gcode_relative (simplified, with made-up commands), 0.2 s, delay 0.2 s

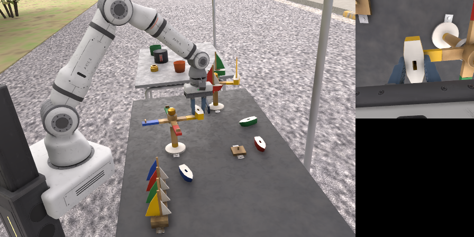R 521 -266 165, -4 4 -100, -71 70 6, 31. Base. Camera -477 -873 737, 72 52 -46, 55 -83 -9

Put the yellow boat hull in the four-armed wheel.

G91 G1 X0.0 Y0.0 Z-5.0 A0.0 B0.0 C0.0 S0.0
